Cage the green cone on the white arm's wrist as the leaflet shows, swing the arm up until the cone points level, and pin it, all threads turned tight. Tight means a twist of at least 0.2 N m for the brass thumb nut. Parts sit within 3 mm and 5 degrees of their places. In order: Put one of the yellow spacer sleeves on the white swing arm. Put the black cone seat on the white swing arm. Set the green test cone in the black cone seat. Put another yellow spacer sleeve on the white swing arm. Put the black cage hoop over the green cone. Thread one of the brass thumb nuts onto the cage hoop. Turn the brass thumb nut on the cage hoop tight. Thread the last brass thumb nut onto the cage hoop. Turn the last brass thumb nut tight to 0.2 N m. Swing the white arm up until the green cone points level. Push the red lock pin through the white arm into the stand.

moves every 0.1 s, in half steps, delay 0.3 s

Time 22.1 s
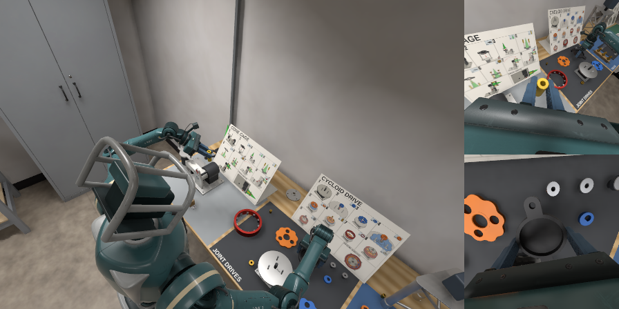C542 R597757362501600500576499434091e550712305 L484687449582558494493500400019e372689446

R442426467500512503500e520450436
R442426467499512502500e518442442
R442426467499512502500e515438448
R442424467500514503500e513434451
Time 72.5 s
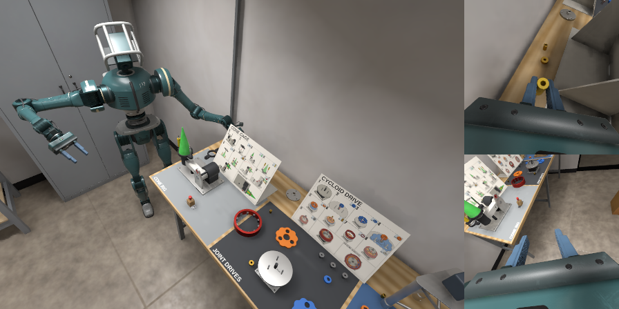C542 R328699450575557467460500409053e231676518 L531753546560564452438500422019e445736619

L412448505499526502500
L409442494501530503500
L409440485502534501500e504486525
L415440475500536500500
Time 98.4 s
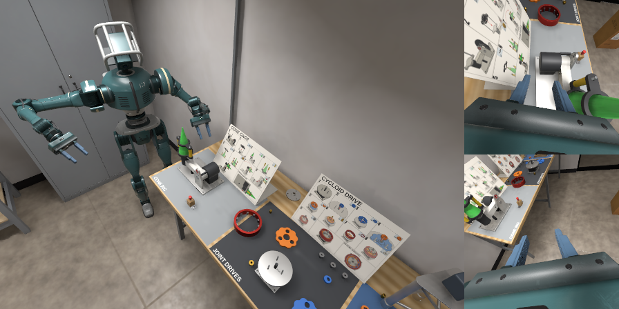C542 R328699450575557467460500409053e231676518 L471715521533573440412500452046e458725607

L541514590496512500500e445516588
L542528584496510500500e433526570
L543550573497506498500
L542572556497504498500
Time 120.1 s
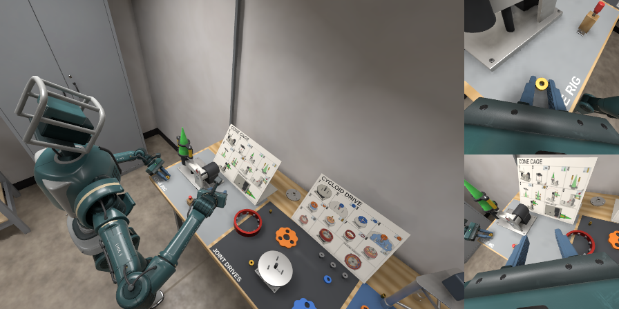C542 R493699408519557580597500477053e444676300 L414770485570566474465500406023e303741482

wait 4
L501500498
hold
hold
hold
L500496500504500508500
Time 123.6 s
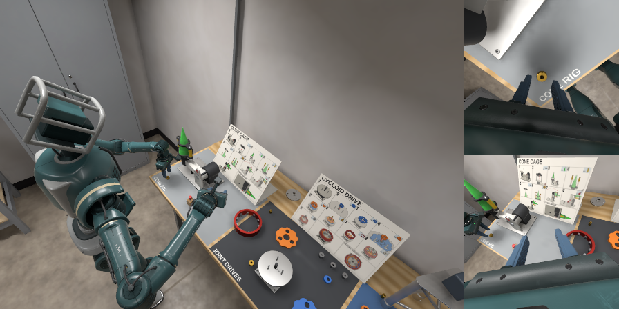C542 R493699408519557580597500477053e444676300 L413762485500600500471500404040e343727503

L500524500e499494507
hold
hold
hold
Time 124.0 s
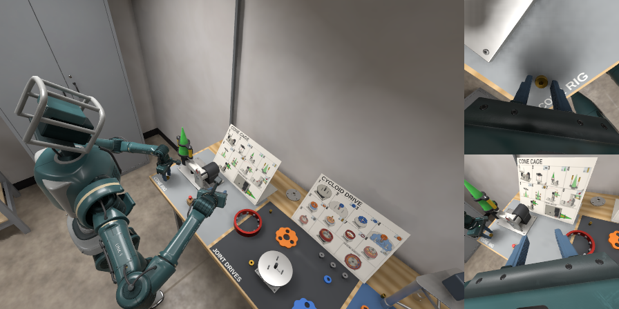C542 R493699408519557580597500477053e444676300 L413770485500600500471500404037e341725505

hold
hold
L499502502500500500476
hold
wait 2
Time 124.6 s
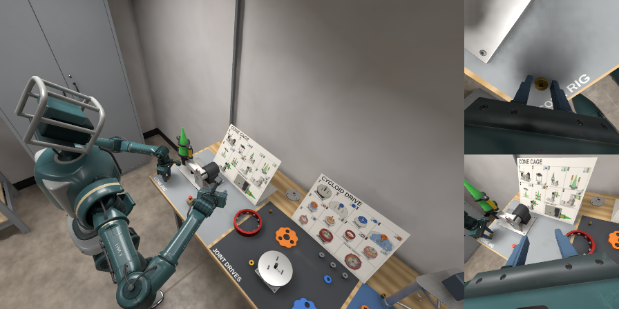C542 R493699408519557580597500477053e444676300 L413772485500600500471500404037e341725505

hold
hold
L502476501
L502448501
L503424505500496500500e517458530
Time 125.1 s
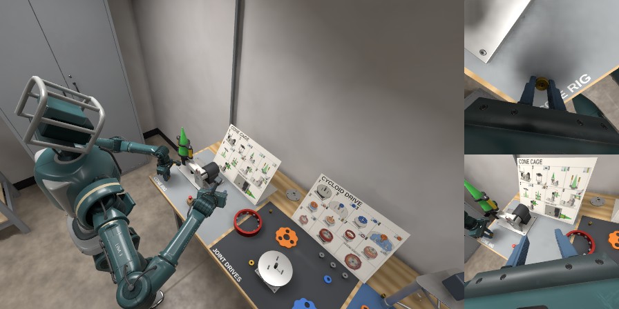C542 R493699408519557580597500477053e444676300 L413773485500600500471500404024e341725505

L506410508500492500500e521430546
L508402512500488500500e523416548
L508396515500486500500e522408545
L507394516499486502500e518402541
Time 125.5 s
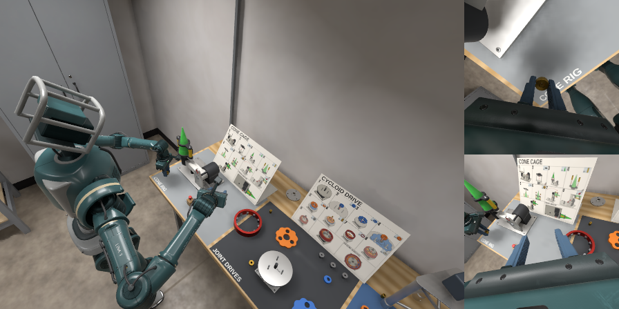C542 R493699408519557580597500477053e444676300 L413760486500600500473500404023e343720509

L507394516499488502500e516398534
L509396518500486500500e512398526
L510396519500486500500e507396519
L512398526498486499500e507396511
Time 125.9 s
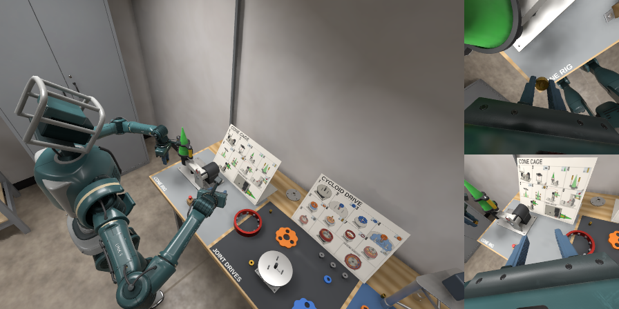C542 R493699408519557580597500477053e444676300 L415737489500600500483500402023e347700519

Re500502500 L517404535498484499500e505408504
L526422553500484500500e504428498
L535444571500484500500
L541470584500486500500
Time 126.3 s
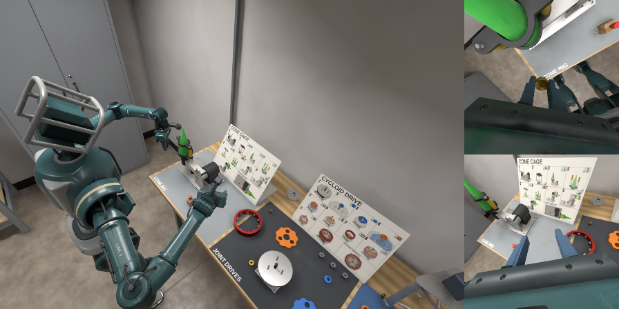C542 R493699408519557580597500477053e444676300 L417715494500600500493500400023e349677523

L542494587500488500500
L535512574503490500500
L524520552503492500500
L514522527
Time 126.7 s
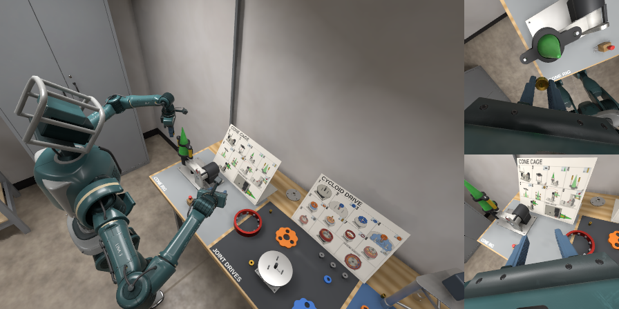C542 R493699408520557580597500476053e444676300 L425705510500600499505499400023e352667522

L505520512
L500514503501500498500
L498508499
hold
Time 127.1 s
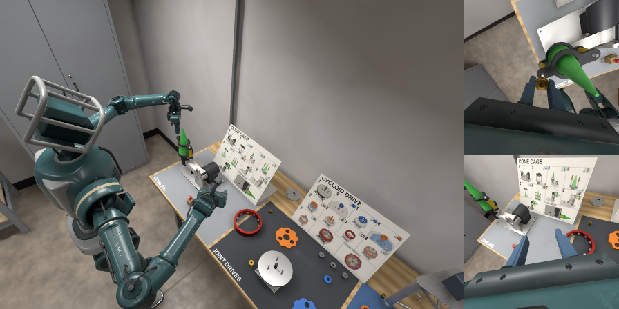C542 R493699408520557580597500476053e444676300 L430708520499600499510499400023e356667520

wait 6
L500502500
L500506500499500502500
L500510497
L500512497500500503500
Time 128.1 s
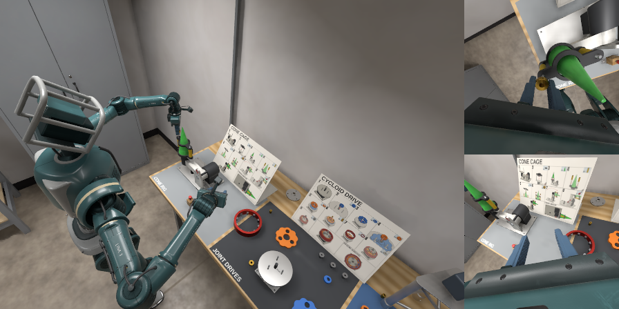C542 R493699408519557580597500477053e444676300 L430710520500600500510500400023e356669521

L498512499500500503500
L497510497500500503500
L498510499499500502500
L498512499499500502500
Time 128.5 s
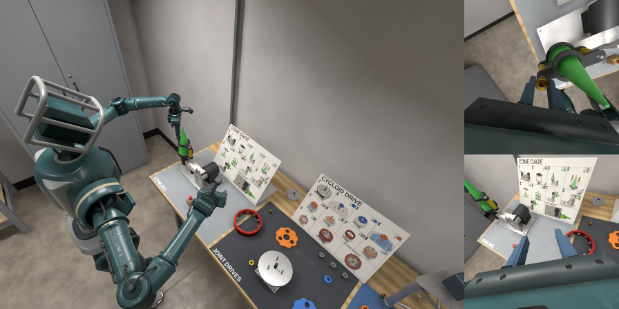C542 R493699408519557580597500477053e444676300 L430712519499600500510500400023e356669520

L501512498
L501510498
L500508500
hold
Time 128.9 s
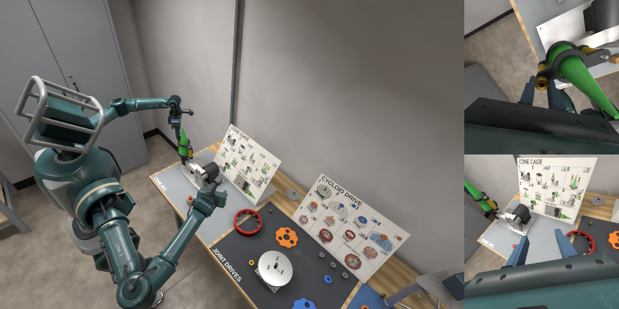C542 R493699408519557580597500477053e444676300 L429714519497600499510499400023e356670520

hold
L500500500
hold
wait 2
L502502501500542500500
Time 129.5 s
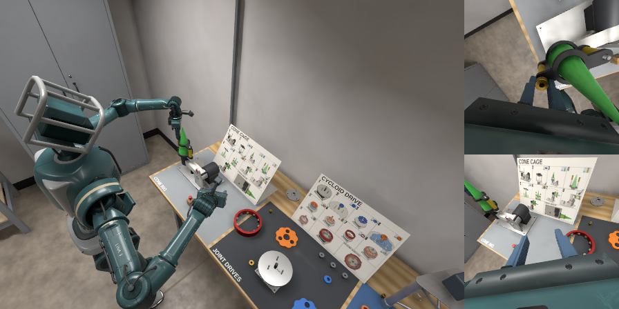C542 R493699408519557580597500477053e444676300 L429716519497600499510499400023e356671520

L502504501497582500500
L500504500496596499500
L500504500496598499500
L501504498496598499500
L500504497497598500500
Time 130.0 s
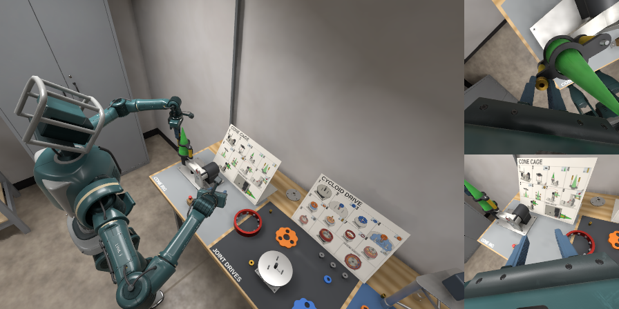C542 R493699407519557580597500477053e444676300 L429716519497600500488499401023e357671520

L500502497496598502500
L500502497494600500500
L498502496494600500500
L498502496496592502510
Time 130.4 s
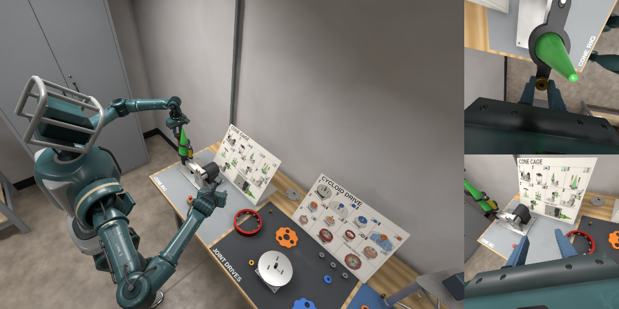C542 R493699408519557580597500477053e444676300 L429716519498600500419498442023e356671520

L498502496497560503507
L498502496499520502500
L498500499500464500500
L500500500503420500500
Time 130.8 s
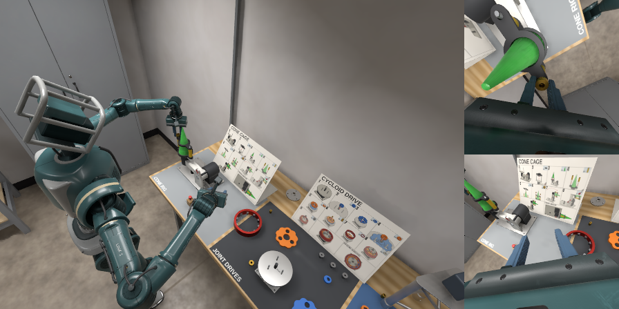C542 R494699408519557580597500477053e444676300 L430716519498600500401498511027e356671520

L500500500503402500500
L500500500502398501500
L500500500502400501500
L500500500503400500500
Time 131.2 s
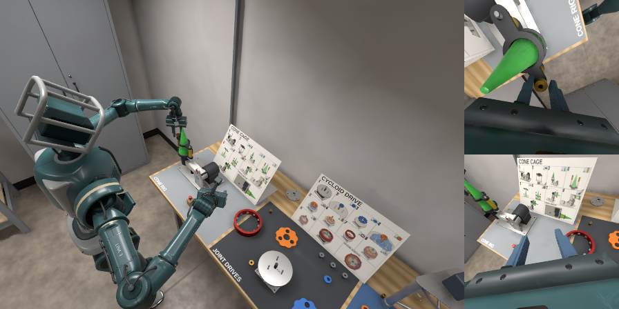C542 R493699408519557580597500477053e444676300 L429716519497600500400497492030e356671520

L500500500504400501500
L500500500504398501500
L500500500503400500500
L500500500502414501486
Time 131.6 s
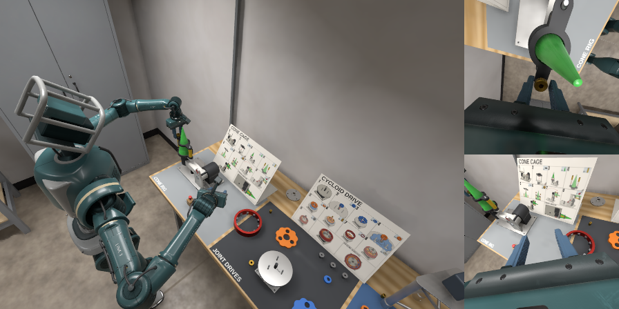C542 R493699408519557580597500477053e444676300 L429716519497600499427497431030e356672520

L500500500500484500500
L500500500498560499500
L500500500497592500500
L501500498497600500500
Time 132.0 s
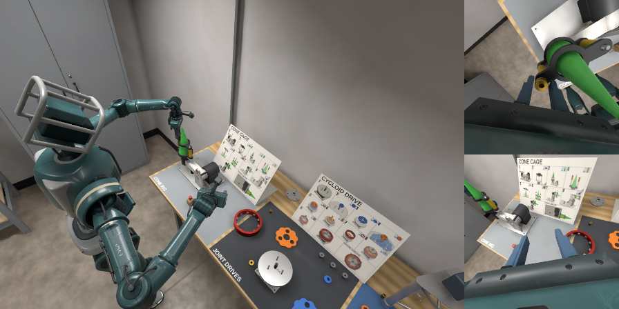C542 R493699408519557580597500477053e444676300 L429716519497600499501499400028e357672520

L500500497496600499500
L500500497496600499490
L500500497496600499500
L500500497494600500500
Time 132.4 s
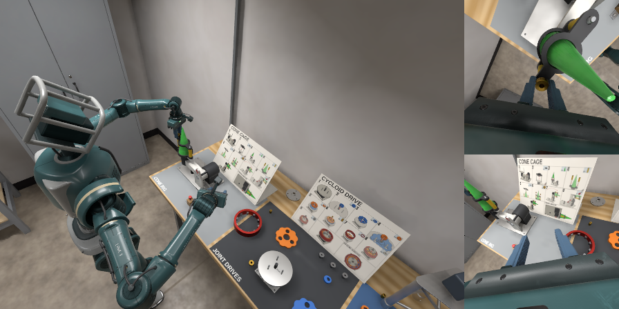C542 R493699408519557580597500477053e444676300 L429716519497600500446498416024e357672520

L498500496496600502500
L498500496497594500500
L498500496497558500500
hold
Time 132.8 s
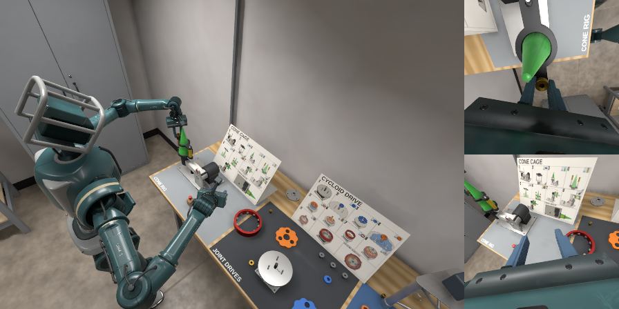C542 R493699408519557580597500477053e444676300 L430716519498600500406498466024e356672520

L497500497499502502500
hold
L498500499500500500500
hold
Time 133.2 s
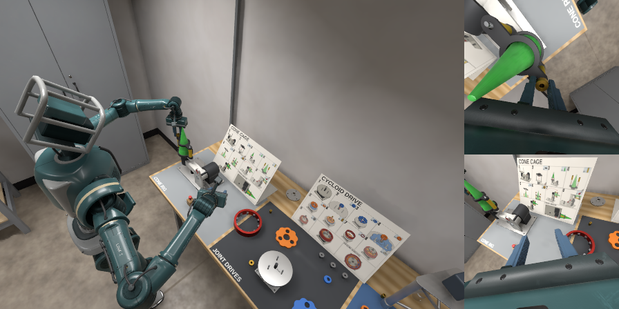C542 R494699408519557580597500477053e444676300 L430716519498600500402498520024e356672520

hold
hold
L500500500500500500500
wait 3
L500500500500500500510
L498500499499502502507
L497500497499498502500
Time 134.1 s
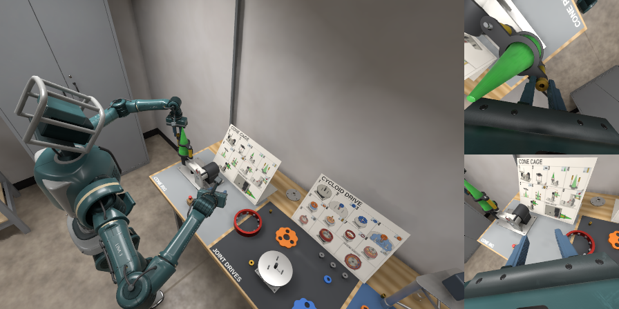C542 R493699408519557580597500477053e444676300 L430716519498600500402498521024e356672520

L497500497500460500500
L498500499500420500500
L500500500502402501500
L501500498503400500500
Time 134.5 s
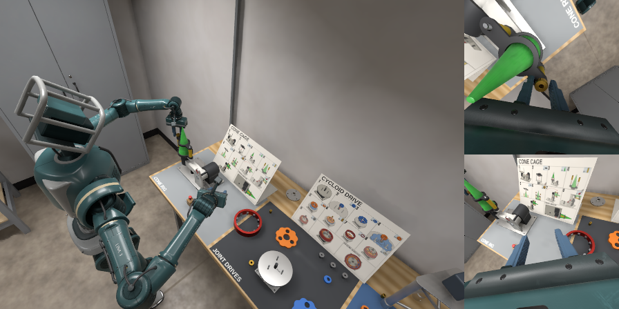C542 R493699408519557580597500477053e444676300 L429716519497600499401497517031e356672520

L501500498503400500500
L500500500503398500500
L502500501503398500500
L502500501501398498500
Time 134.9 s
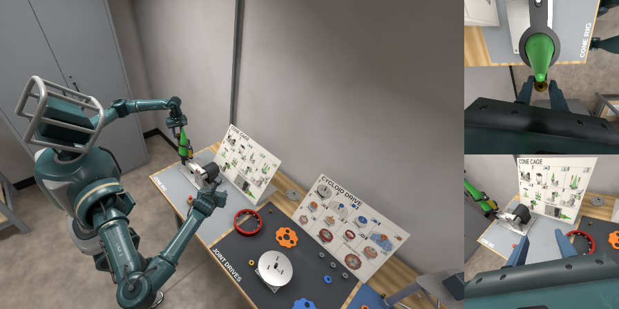C542 R493699408519557580597500477053e444676300 L429716519498600499415498447031e356672520

L500500500501400498500
L499500502502414501486
L500500500500484500500
L500500500500558500500
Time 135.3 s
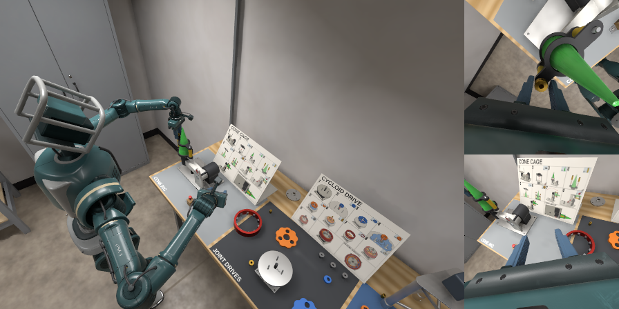C542 R493699408519557580597500477053e444676300 L430716519499600499477499403031e356672520

L500500500498594499500
L498500499497600500500
L500500497497600500500
L500500497499600502490
